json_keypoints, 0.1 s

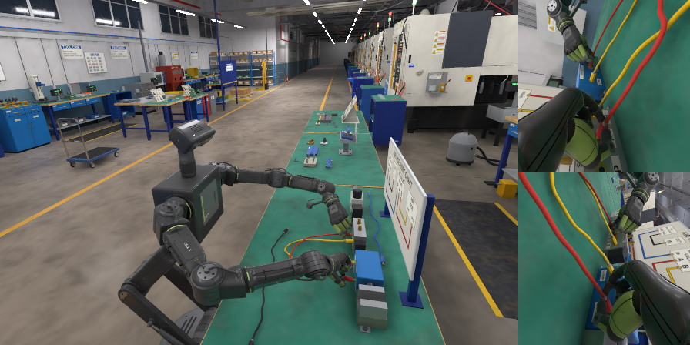R 645 -173 40, 58 13 -81, 2 98 17, 3, tips 18 33 107, 19 57 108, 6 45 63, -10 43 56, -22 42 50. L 651 93 39, 57 -16 -81, 5 98 -17, 4, tips 19 -33 107, 19 -58 108, 7 -45 63, -10 -43 56, -22 -42 51. Base. Camera 592 -1008 743, -25 90 -36, 97 25 -5
{"right": {"points": [576.3, -188.1, 137.3, 645.1, -183.9, 38.4, 645.6, -161.4, 42.3], "thumb": [18.4, 33.3, 106.8], "index": [19.3, 57.4, 107.6], "middle": [6.2, 44.8, 62.6], "ring": [-10.4, 42.8, 55.9], "little": [-22.1, 41.9, 50.4]}, "left": {"points": [582.7, 112.4, 135.8, 651.3, 104.3, 37.0, 650.2, 80.9, 41.0], "thumb": [18.8, -32.9, 106.8], "index": [18.5, -57.9, 107.6], "middle": [6.6, -45.4, 62.9], "ring": [-10.2, -42.7, 55.9], "little": [-22.0, -42.0, 50.5]}, "base": [0.0, 0.0, 0.000]}

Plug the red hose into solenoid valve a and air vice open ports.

{"right": {"points": [577.1, -188.9, 137.2, 645.7, -183.2, 38.4, 646.1, -163.5, 41.9], "thumb": [18.4, 41.3, 103.3], "index": [20.3, 48.9, 102.1], "ring": [-10.6, 43.0, 55.8], "little": [-21.8, 41.9, 50.2]}, "left": {"points": [583.7, 113.2, 136.3, 652.3, 103.3, 37.9, 651.5, 83.6, 41.3], "thumb": [18.2, -45.4, 100.8], "index": [21.0, -46.5, 100.5], "middle": [6.6, -45.4, 63.0], "ring": [-10.6, -42.1, 55.8], "little": [-21.6, -42.0, 50.4]}, "base": [0.1, 0.0, 0.000]}
